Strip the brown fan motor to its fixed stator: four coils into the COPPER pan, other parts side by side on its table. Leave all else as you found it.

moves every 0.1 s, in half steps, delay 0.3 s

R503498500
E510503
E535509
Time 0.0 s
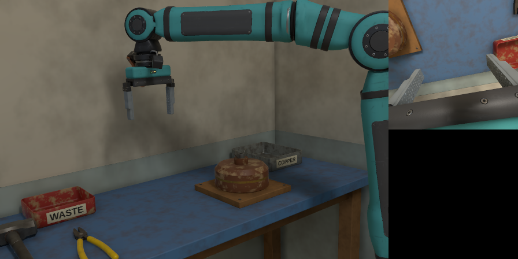C511 R470537516500600500419500442110

E569518
E600526
E617530
E615530
E594524
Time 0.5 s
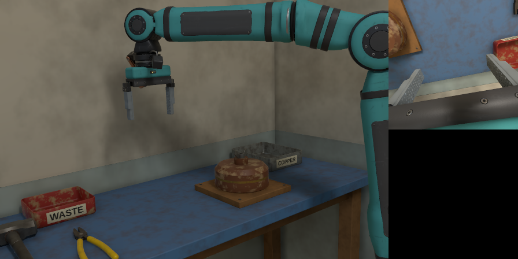C511 R470537516500600500419500442110

E559515
hold
hold
hold
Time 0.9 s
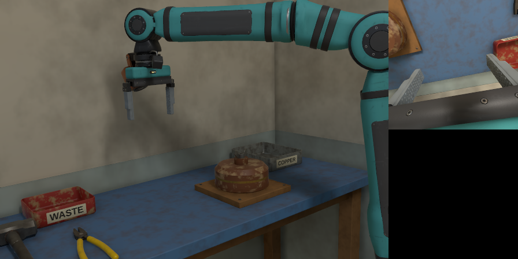C511 R470537516500600500419500442110

hold
hold
hold
R508496499508494506500
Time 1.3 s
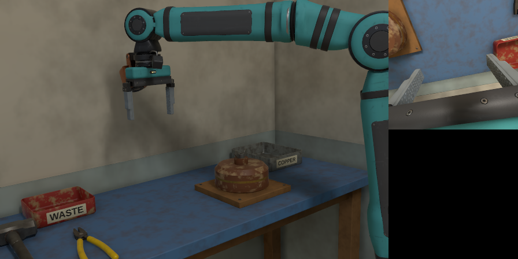C511 R470537516500600500419500442110

R514494498515486513500
R524492495525476523500
R528490496532468530500
R532492493539462538500
R532490492538458544500
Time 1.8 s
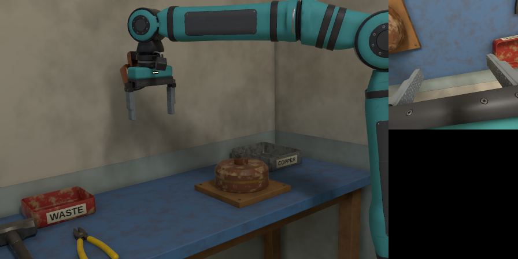C511 R471537516496600505422500438110

R533488488538456549500
R532486489534458550500
R532486487531460549500
R528486487524464546500
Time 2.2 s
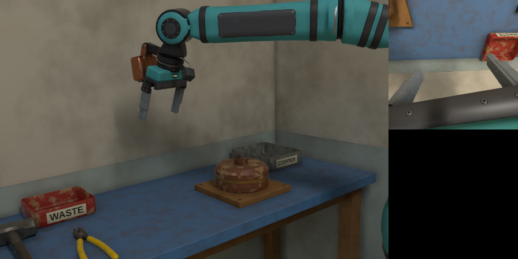C511 R476536515474594521436500423110

R523488488517472536500
R515490490511480528500
R508494494
hold
